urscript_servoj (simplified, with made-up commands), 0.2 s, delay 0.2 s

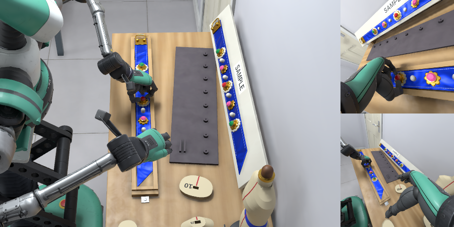R joints 74 97 -53 123 128 -61 -6, 391 -242 276, -21 37 -91, 80 60 6, 96, tips 15 -12 123, 21 106 124, 4 106 125, -13 107 122, -28 104 102. L joints 84 63 -106 136 27 -87 111, 402 200 27, 0 0 -100, -89 -46 0, 9, tips 17 -29 107, 18 -62 108, 7 -45 63, -11 -43 57, -22 -42 52. Torso joints 205. Base. Camera 394 -1116 1305, 6 70 -71, 100 -6 2
right: servoj([1.2959, 1.6902, -0.9227, 2.1553, 2.2346, -1.0638, -0.1128])
right: rq_move(0)
right: set_thumb([0.015, -0.012, 0.123])
right: set_index([0.021, 0.106, 0.124])
right: set_middle([0.004, 0.106, 0.125])
right: set_ring([-0.013, 0.107, 0.122])
right: set_little([-0.028, 0.104, 0.102])
left: servoj([1.4630, 1.0967, -1.8414, 2.3745, 0.4723, -1.5164, 1.9333])
left: rq_move(231)
left: set_thumb([0.017, -0.029, 0.107])
left: set_index([0.018, -0.062, 0.108])
left: set_middle([0.007, -0.045, 0.063])
left: set_ring([-0.011, -0.043, 0.057])
left: set_little([-0.022, -0.042, 0.052])
set_torso([0.205])
set_base([0.000, 0.000, 0.0000])

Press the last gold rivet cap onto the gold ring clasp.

left: servoj([1.4619, 1.0962, -1.8423, 2.3733, 0.4718, -1.5156, 1.9338])
left: rq_move(183)
left: set_thumb([0.016, -0.018, 0.107])
left: set_index([0.016, -0.075, 0.107])
left: set_middle([0.007, -0.044, 0.070])
left: set_ring([-0.010, -0.041, 0.062])
left: set_little([-0.022, -0.040, 0.055])
set_base([0.000, 0.000, -0.0003])
